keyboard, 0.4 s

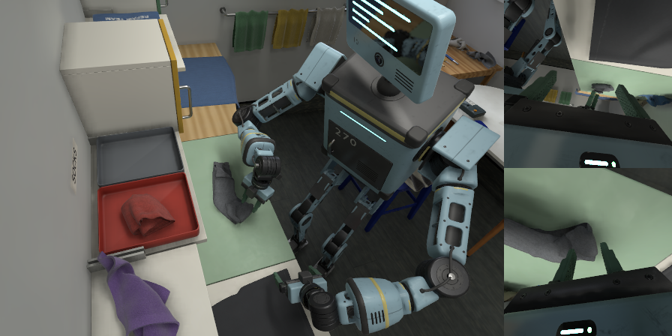R 84 948 647, -20 97 -10, 74 9 -67, 45. L 227 933 381, -17 67 73, -98 0 -22, 110. Base. Camera 1012, 7 75 66, 100 -10 0

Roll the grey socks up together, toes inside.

R> a16 f17 s9 i9 e3 j7 z5
